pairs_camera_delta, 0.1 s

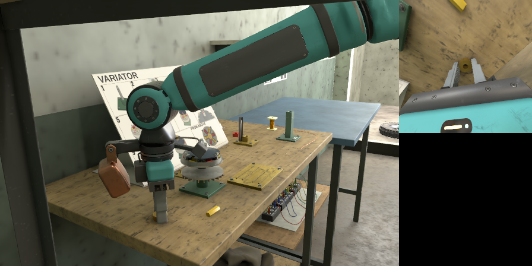R -80 163 670, 2 97 26, 24 25 -94, 28. Camera 344, -2 -97 -26

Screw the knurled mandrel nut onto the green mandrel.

position x=+0 y=-3 z=-1 grip=-3
